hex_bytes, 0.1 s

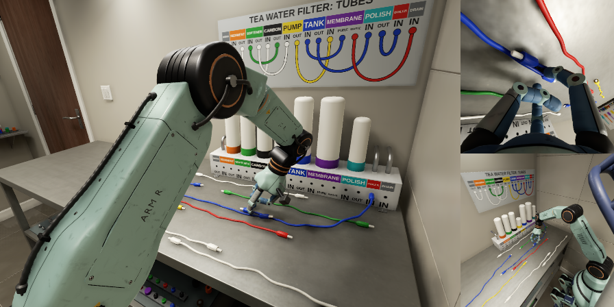R 57 416 602, -40 91 10, -88 -41 24, 31, tips 0 29 103, 18 11 147, -18 10 146. Base. Camera 430, -2 35 94, 100 6 0

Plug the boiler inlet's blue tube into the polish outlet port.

8008067D7800800800D25800800800800800800800800800800800800
